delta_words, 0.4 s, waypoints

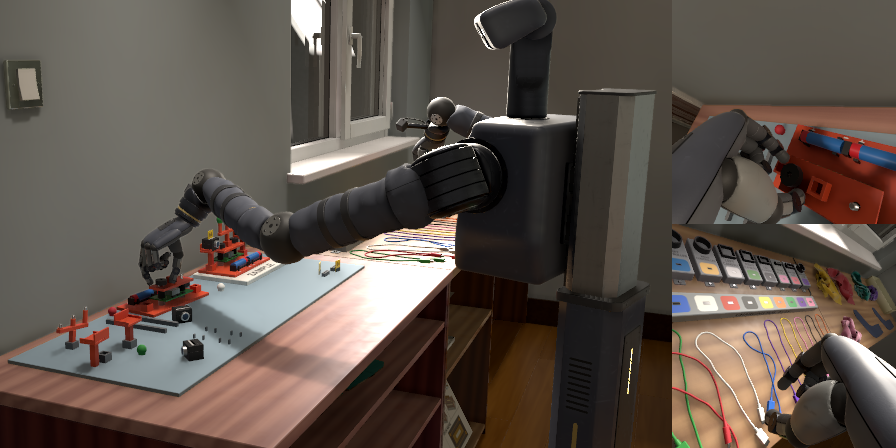R 242 339 2161, 8 100 4, -27 -1 96, 13, tips 15 27 124, 15 66 126, 7 44 74, -10 40 66, -22 39 60. L -363 476 1652, 0 100 0, 93 0 36, 18, tips 15 -24 125, 15 -70 126, 7 -43 74, -9 -41 66, -22 -38 59. Base. Camera 551, 0 21 98, 100 -2 0

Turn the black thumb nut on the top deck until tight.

R right 1 close 1t500500500i500500500m500500500r500500500l500500500 L down 1 away 1 tipaway 0 close 8t500494500i500505500m500500499r500500500l500500500 B500500500
